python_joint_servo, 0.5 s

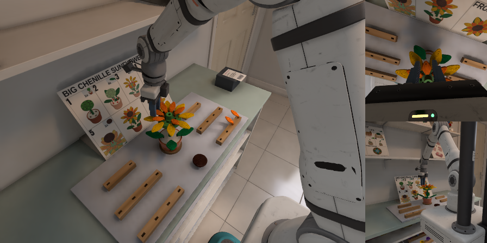R joints 12 31 100 3 46 -39, 601 -107 199, 6 3 -100, 41 -91 -1, 26. Torso joints 581. Base. Camera 218 222 644, 43 -55 -71, -78 -63 2
arm.servo_j([0.213, 0.535, 1.752, 0.058, 0.808, -0.676])
arm.gripper.move(0.026)
torso.move(0.581)
base.move(0.000, 0.000, 0.000)

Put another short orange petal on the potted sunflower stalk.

arm.servo_j([0.236, 0.471, 1.729, 0.056, 0.894, -0.694])
